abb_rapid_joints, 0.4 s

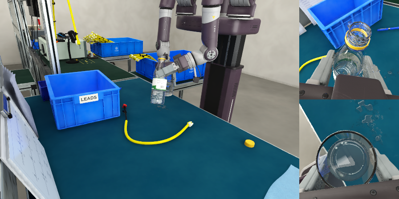R joints -24 40 80 55 129 26 8, 359 26 63, 18 45 -87, 93 -38 0, 81. L joints 13 54 45 91 -42 -70 -33, 490 141 172, 75 -48 -46, -65 -65 -38, 57. Torso joints 872. Camera 1021 817 425, -53 -75 -40, -83 56 3
T_ROB_R: MoveAbsJ [-23.8,40.5,79.9,54.7,128.7,26.0,8.1], vmax, fine, tool0;
T_ROB_R: g_MoveTo 80.8;
T_ROB_L: MoveAbsJ [12.6,54.4,45.0,90.6,-42.2,-70.2,-33.1], vmax, fine, tool0;
T_ROB_L: g_MoveTo 57.4;
Set_torso [872.1];

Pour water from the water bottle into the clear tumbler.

T_ROB_R: MoveAbsJ [-23.8,41.6,79.8,53.8,128.8,26.2,8.0], vmax, fine, tool0;
T_ROB_R: g_MoveTo 70.9;
T_ROB_L: MoveAbsJ [12.6,54.4,45.1,90.6,-42.2,-70.4,-33.3], vmax, fine, tool0;
T_ROB_L: g_MoveTo 44.6;
